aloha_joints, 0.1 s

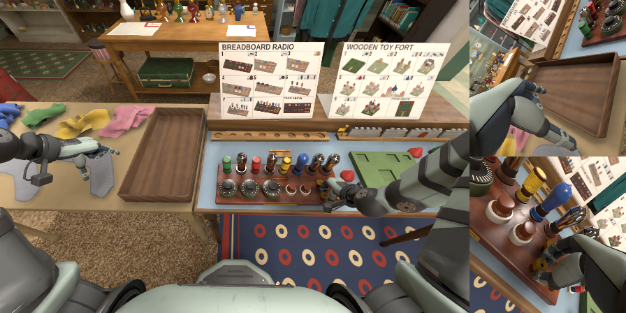R joints 136 24 -23 135 -23 35 -39, 393 -309 813, 0 0 -100, 100 -2 0, 17, tips 13 24 104, 19 55 105, 5 53 105, -8 36 47. L joints 150 10 -58 117 -62 -18 -54, 402 387 975, 0 0 -100, -86 50 0, 61, tips 12 11 103, 13 -89 104, 5 -36 62, -9 -34 55. Torso joints 670. Base. Camera 125 8 1396, 59 1 -80, 2 -100 0
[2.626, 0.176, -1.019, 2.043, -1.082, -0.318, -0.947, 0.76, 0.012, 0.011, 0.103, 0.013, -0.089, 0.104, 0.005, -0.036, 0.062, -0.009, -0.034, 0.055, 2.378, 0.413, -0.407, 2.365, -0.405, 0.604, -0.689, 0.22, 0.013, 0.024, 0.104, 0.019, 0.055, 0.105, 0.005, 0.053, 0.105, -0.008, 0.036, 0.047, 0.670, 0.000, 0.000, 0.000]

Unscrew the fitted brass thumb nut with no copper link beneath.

[2.626, 0.175, -1.020, 2.043, -1.081, -0.318, -0.947, 0.76, 0.012, 0.011, 0.103, 0.013, -0.090, 0.104, 0.005, -0.036, 0.062, -0.009, -0.034, 0.055, 2.380, 0.494, -0.504, 2.263, -0.615, 0.308, -1.137, 0.03, 0.014, 0.038, 0.100, 0.018, 0.046, 0.103, 0.005, 0.048, 0.103, -0.008, 0.035, 0.048, 0.671, 0.000, 0.000, 0.000]
